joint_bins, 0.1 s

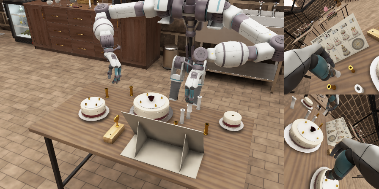R joints 68 79 -73 119 77 -40 -25, 573 -336 997, 24 -13 -96, 50 87 1, 62, tips 21 17 153, 30 98 154, 6 99 155. L joints 77 57 -83 125 36 -78 79, 606 199 995, 0 1 -100, -99 -12 0, 11, tips 21 -41 153, 29 -69 154, 6 -75 154. Torso joints 550. Base. Camera 1826 502 1750, -77 -38 -51, -44 90 -1

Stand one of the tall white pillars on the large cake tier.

128 128 128 128 128 128 128 132 128 128 128 128 128 128 128 128 128 128 119 127 128 126 121 132 0 128 128 128 128 128 128 128 128 128 128 128 128 128
